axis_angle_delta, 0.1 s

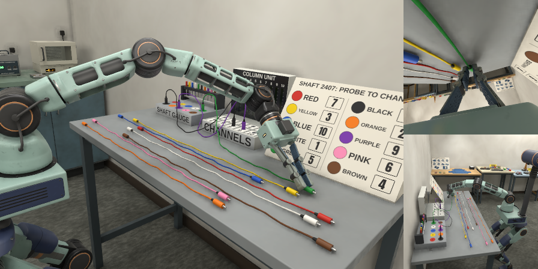R 577 -493 29, -19 -75 -64, 97 -24 -1, 13. Base. Camera -111 -848 402, 63 70 -33, 75 -66 3

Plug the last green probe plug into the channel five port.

position: 0.3 1.2 4.5; rotation: 0.58 -0.68 -0.45 1.2; gripper: 0.0
base: 0.0 0.0 0.0
